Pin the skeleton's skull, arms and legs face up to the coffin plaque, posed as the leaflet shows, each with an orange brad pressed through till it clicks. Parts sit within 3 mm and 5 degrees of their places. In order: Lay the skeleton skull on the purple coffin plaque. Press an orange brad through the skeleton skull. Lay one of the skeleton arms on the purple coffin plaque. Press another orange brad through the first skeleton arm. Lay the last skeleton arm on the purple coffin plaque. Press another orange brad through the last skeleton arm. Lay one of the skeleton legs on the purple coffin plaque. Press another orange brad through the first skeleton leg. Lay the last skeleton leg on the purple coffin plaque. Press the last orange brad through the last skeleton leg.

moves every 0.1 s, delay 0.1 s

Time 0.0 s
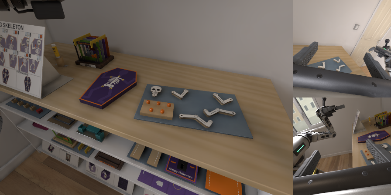C539 R572523300404507526527511596110e614570236 L486501326584507554555487417110e405560301

hold
L499503504498499501500
L494514517493495503500
L484534537483488507500
L469558555473480512500
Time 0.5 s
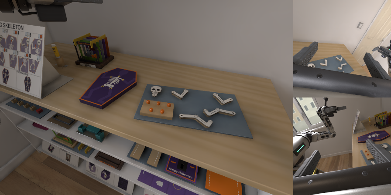C539 R572523300404507526527511596110e614570236 L485504329582511556558485420110e404560301

L449579562465473516500
L428594557460466519500
L411599542459462521500
L402593522461461521500
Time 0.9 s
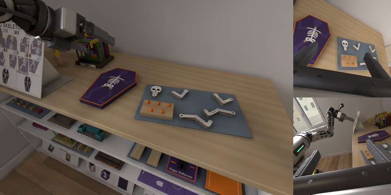C539 R572523300404507526527511596110e614570236 L460541357542564564590472468110e396558295

L405577503467464520500
L421555491474470517500
L446532489483479512500e490492491
L474514493492490506500
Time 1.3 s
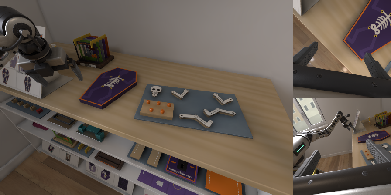C539 R572523300404507526527511596110e615570236 L424570358496593537597496523110e389555288

L492504497
hold
hold
hold
B500500496
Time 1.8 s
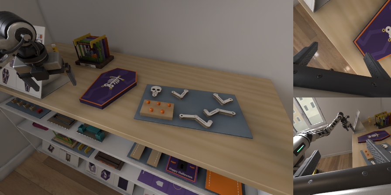C539 R572523300404507526527511596110e614570236 L420572357491594533596500528110e387553287

B501500485
B502500471
R501500500 L502500501 B503500457
R501500499 B504500445
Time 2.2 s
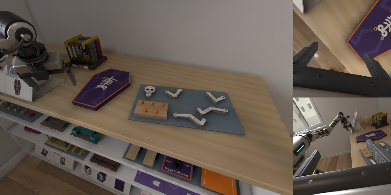C539 R572523300404507526527511596110e615570236 L420572357491594533596500527110e387553287

R501500499 B504500436
B504500431
L501499500 B505499428
B505499427
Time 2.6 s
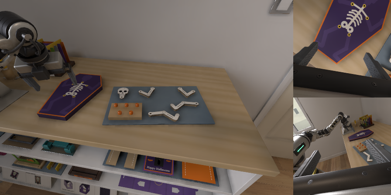C539 R572523299404507526527511596110e614570239 L420572357491594533596500528110e385553284

B505500431
B504500438
L499500500 B503500447
L499500500 B503500458
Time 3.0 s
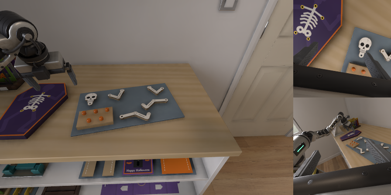C539 R572523299404507526527511596110e614570238 L420572357491594533596500528110e386553285

B502500471
R499500501 B501500486
R499500501 L498500499
hold
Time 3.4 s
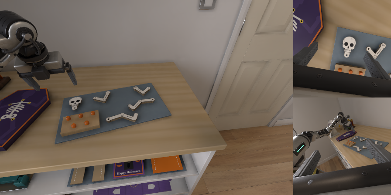C539 R572523300404507526527511596110e614570236 L420572357491594533596500528110e387553287

hold
hold
L503504504500500500460
L505510509501499500460
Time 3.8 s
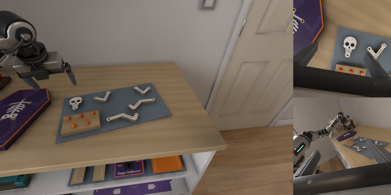C539 R572523300404507526527511596110e614570236 L420572357491594533596500528110e387553287

L509517515502499501463
L511521518502499501500
L510524518
L508524515501499500500
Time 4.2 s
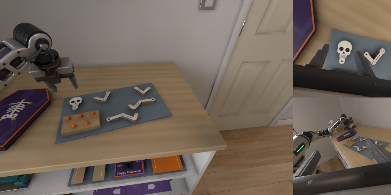C539 R572523300404507526527511596110e614570236 L424580364489593535596500529062e391556290

L505520509
L503514504501500500500
L501508501
hold
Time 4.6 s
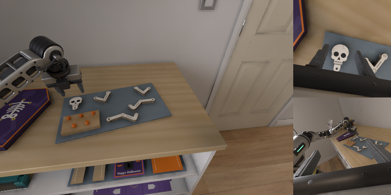C539 R572523300404507526527511596110e614570236 L426588367489593536596500530062e394560291

L500501500
hold
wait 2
L499508499
L499516499
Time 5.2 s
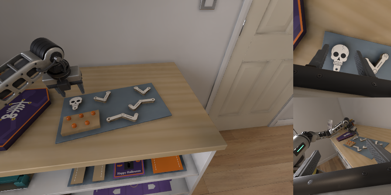C539 R572523300404507526527511596110e614570236 L426588367489593536596500529062e394560291

L499517500500500501500
L500514500
L500509500
L500504500
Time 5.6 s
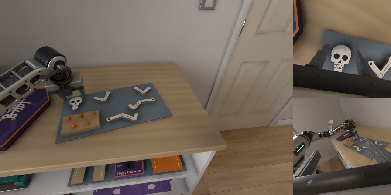C539 R572523300404507526527511596110e614570236 L425595367488593536596501529062e393562289

hold
L500500500500500500460
L500500500500500500460
L500500500500500500460
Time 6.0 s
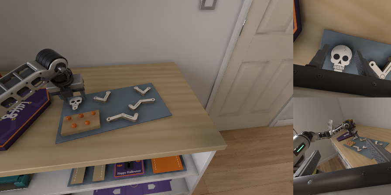C539 R572523300404507526527511596110e614570236 L425596367488593536596501529053e393562289

L500500500500500500490
L500500500500500500490
L500500500500500500490
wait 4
L500492500
L500483500
L495473501
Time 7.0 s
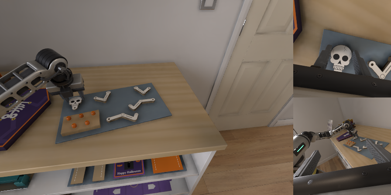C539 R572523300404507526527511596110e614570236 L425595367488593536596501529050e393562289

L486468502500501500500
L472473504500503500500
L460483506500504500500
L452492508500505500500
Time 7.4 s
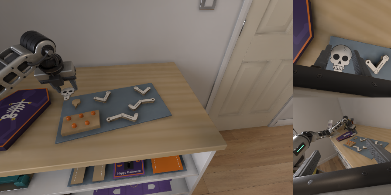C539 R572523300404507526527511596110e614570236 L419583368489593536596501527050e391557290

L450496509500505500500
L451498508500504500500
L451497508501504500500
L451497508501505501500
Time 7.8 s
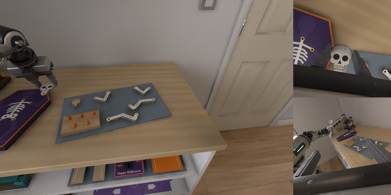C539 R572523300404507526527511596110e614570236 L398580372492593536598500521050e386552286

L452498508500505501500
L457502507500504501500
L465507506500504501500
L477511504
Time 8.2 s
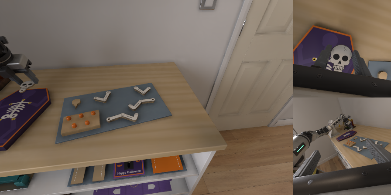C539 R572523300404507526527511596110e614570236 L378580376494593537599500514050e385549286

L489512502
L496508501
L499504500500500500500
hold
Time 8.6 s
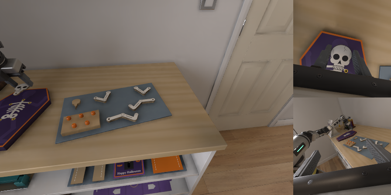C539 R572523300404507526527511596110e614570236 L371584377495593537599501512050e386549287

hold
hold
L499505503
L498511506
L497517508
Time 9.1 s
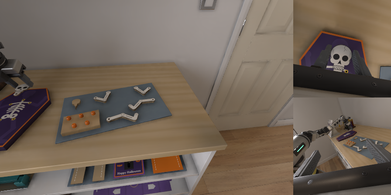C539 R572523300404507526527511596110e614570236 L371585377495593537599501511050e386549288

L497518509500501500500
L497515507
L498512504
L499508501
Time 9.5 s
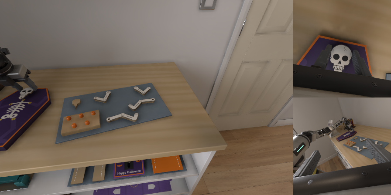C539 R572523300404507526527511596110e615570236 L370592380495593537599501511050e390551291

L500504500
hold
hold
L500500500500500499510
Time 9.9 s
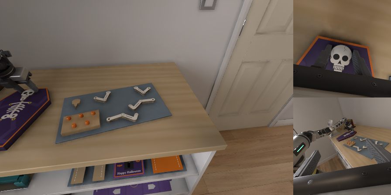C539 R572523300404507526527511596110e614570236 L370595381495593537599501511050e390552291

hold
hold
hold
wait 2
L500491500
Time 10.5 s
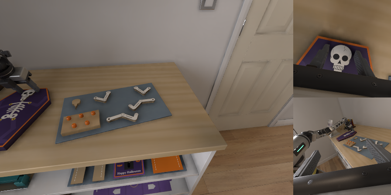C539 R572523300404507526527511596110e614570236 L370595381496593537599500511060e390552291

L502482499500500500469
L509473494
L518470488
L529478480e484499479
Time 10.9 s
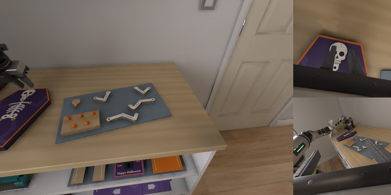C539 R572523300404507526527511596110e614570236 L371588380496593537599500511029e389550290

L539490474499499500500e483501474
L545497471e484498474
L546499469499499499500
L546500469
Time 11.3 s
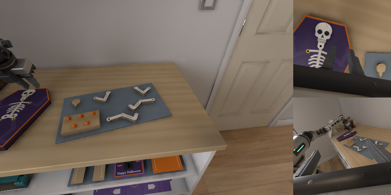C539 R572523300404507526527511596110e614570236 L386581370495593537599501512029e381549280

L546500470498499499500
L546500470
L545500470
L545500470499500499500
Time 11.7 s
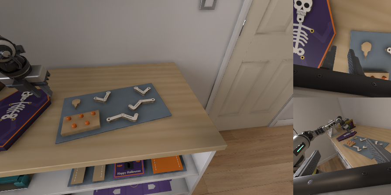C539 R572523300404507526527511596110e614571236 L406581356494593536599501513029e377545274

L545501471499499499500
L541504473498499499500
L535507477
L524511485
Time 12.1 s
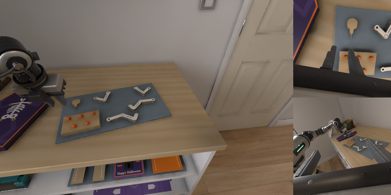C539 R572523300404507526527511596110e614571236 L424582343495594534599501514029e378547274

L513513492
L505510497
hold
L500502500
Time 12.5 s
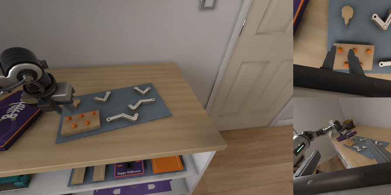C539 R572523300404507526527511596110e614571236 L431586339495594534599500514029e379550276

hold
hold
hold
L498507501
L497515501
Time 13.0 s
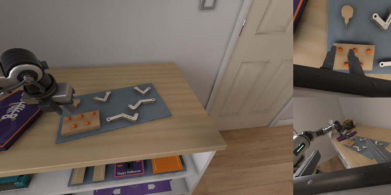C539 R572523300404507526527511596110e614571236 L431587339495594534599500514029e379550275

L498517501
L499514500
L499509500
L500504500
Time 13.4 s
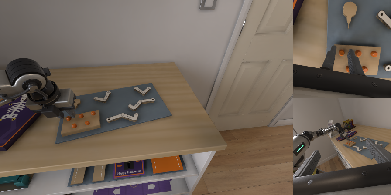C539 R572523300404507526527511596110e614571236 L430592339495594534599500514029e379551274

L500501500
hold
L500500500500500500472
hold
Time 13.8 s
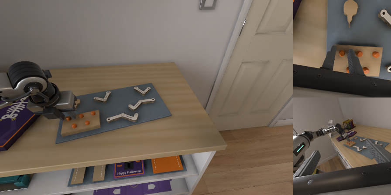C539 R572523300404507526527511596110e614571236 L430594339495594534599500514029e379551274

hold
hold
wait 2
L500493500
L499486500
